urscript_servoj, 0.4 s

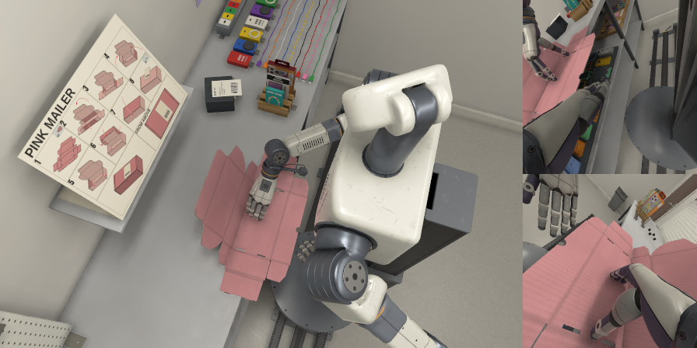R joints -5 29 -38 103 50 -56 -62, 303 -77 776, 7 1 -100, 2 100 1, 96, tips 15 -13 123, 21 106 124, 5 105 125, -13 107 122, -28 105 102. L joints -56 11 -24 108 3 -25 -32, 49 75 728, -7 8 -99, -65 75 11, 30, tips 55 -104 75, 27 -144 97, 4 -153 102, -18 -145 98, -39 -120 88. Torso joints 842. Base. Camera 163 412 2122, 13 -40 -91, -94 -33 1
servoj([-0.0901, 0.5025, -0.6589, 1.8023, 0.8696, -0.9813, -1.0826]) # right
rq_move(0) # right
set_thumb([0.015, -0.013, 0.123]) # right
set_index([0.021, 0.106, 0.124]) # right
set_middle([0.005, 0.105, 0.125]) # right
set_ring([-0.013, 0.107, 0.122]) # right
set_little([-0.028, 0.105, 0.102]) # right
servoj([-0.9743, 0.2004, -0.4124, 1.8793, 0.0585, -0.4343, -0.5653]) # left
rq_move(176) # left
set_thumb([0.055, -0.104, 0.075]) # left
set_index([0.027, -0.144, 0.097]) # left
set_middle([0.004, -0.153, 0.102]) # left
set_ring([-0.018, -0.145, 0.098]) # left
set_little([-0.039, -0.120, 0.088]) # left
set_torso([0.842])
set_base([0.000, 0.000, 0.0000])

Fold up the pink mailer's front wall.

servoj([-0.0902, 0.4965, -0.6645, 1.7735, 0.8690, -0.9685, -1.0968]) # right
set_thumb([0.016, -0.012, 0.123]) # right
set_middle([0.004, 0.107, 0.125]) # right
servoj([-0.8980, 0.2430, -0.4618, 1.9010, 0.0033, -0.5030, -0.4366]) # left
set_thumb([0.056, -0.104, 0.075]) # left
set_index([0.026, -0.143, 0.098]) # left
set_middle([0.004, -0.153, 0.103]) # left
set_little([-0.040, -0.123, 0.085]) # left
set_base([0.000, 0.000, 0.0001])
